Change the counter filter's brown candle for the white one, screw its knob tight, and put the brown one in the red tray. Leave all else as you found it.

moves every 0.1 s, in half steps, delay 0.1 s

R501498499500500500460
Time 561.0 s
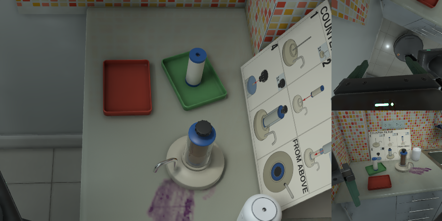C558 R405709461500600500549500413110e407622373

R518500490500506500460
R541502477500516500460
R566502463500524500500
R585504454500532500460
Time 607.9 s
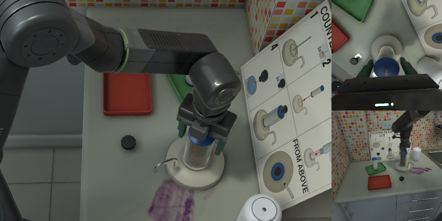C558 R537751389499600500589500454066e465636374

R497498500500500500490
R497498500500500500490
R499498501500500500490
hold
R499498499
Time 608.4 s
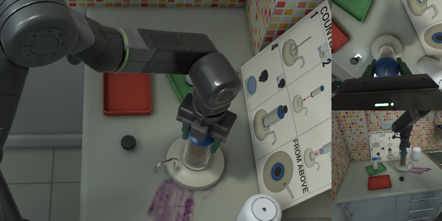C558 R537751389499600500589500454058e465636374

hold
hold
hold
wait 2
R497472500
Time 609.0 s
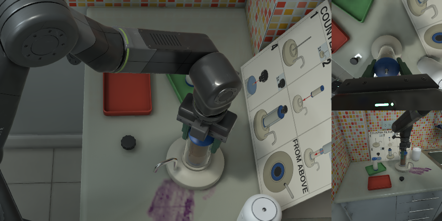C558 R537751389499600500589500454058e465636374

R497444500
R497424500
R499416499
R500412500
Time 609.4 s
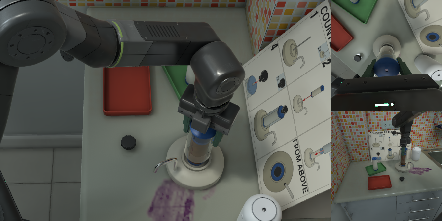C558 R537740389500600500589500454058e460633371

R499414501
R501414504
R505420509
R516442524
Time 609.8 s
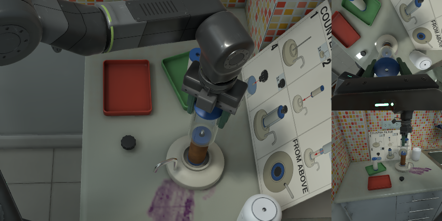C558 R537721390500600500589500454058e454629368

R527472540
R539510556
R544540565
R547558568
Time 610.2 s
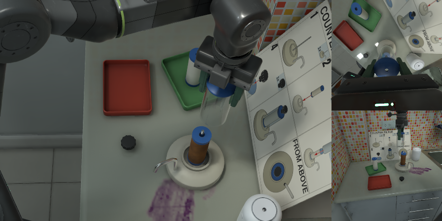C558 R543715398499600499589501454058e458632373

R543566563
R534578550
R525590537
R516598524
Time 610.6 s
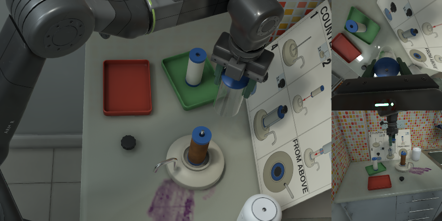C558 R553730412499600499589501454058e471643383

R508598512
R501586504
R497570500
R497550497
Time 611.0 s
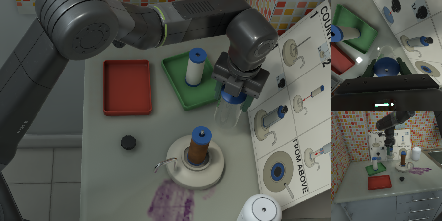C558 R556751415499600499589501454058e478651388

R499530499
R499512499
hold
hold
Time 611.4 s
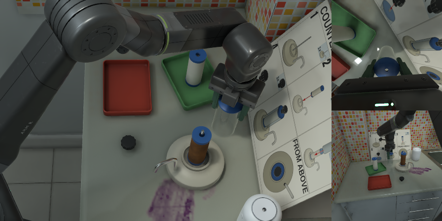C558 R556759415499600500589500454058e480654389

R499500499500500500527
hold
hold
hold
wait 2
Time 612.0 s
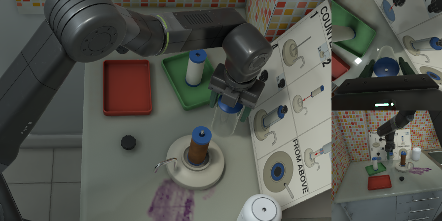C558 R556759415499600500589500454079e480654389

hold
hold
R497476500
R496452498
R488438487
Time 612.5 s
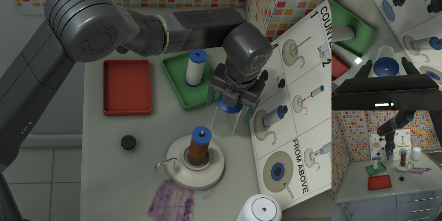C558 R556758415499600500589500454085e480653389

R480436472500500500483
R469438456
R458442444
R453446438
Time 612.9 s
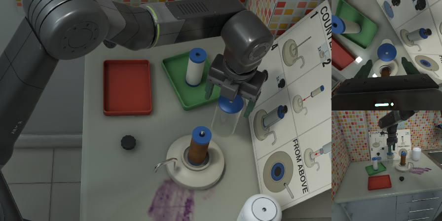C558 R552744410500600500589500454085e473644383

R453448438500500500500
R456456438
R458468444
R467488457
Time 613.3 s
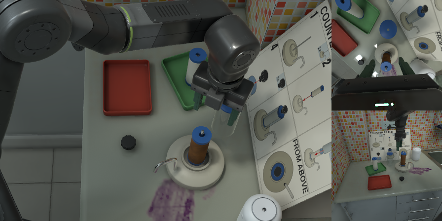C558 R542733396500600500589500454068e461634374

R479506473
R489510488
R496502496
hold
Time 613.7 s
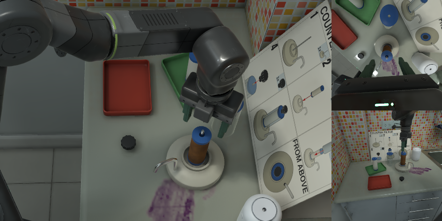C558 R537733390500600500589500454068e457631370

hold
R499524501
R499548501
R500562500
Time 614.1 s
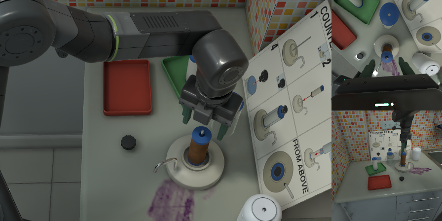C558 R537737390500600500589500454068e458632371

R499562499
R497556500
R497544500
R497524500
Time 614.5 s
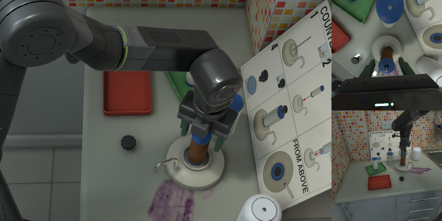C558 R537750390500600500589500454068e464635373

R499506499
hold
R499498499500500500460
R497498500500500500460
R497498500500500500460
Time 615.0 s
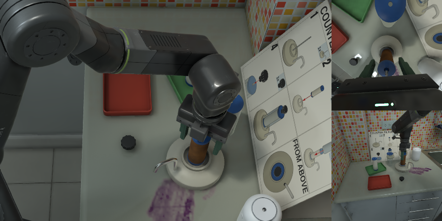C558 R537752389500600500589500454068e466637374

R497498500500500500460
R500498500500500500460
hold
hold
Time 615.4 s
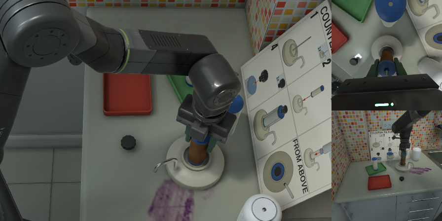C558 R537752390499600500589501454041e466637374

hold
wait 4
R497474500
R497446500
R497426500
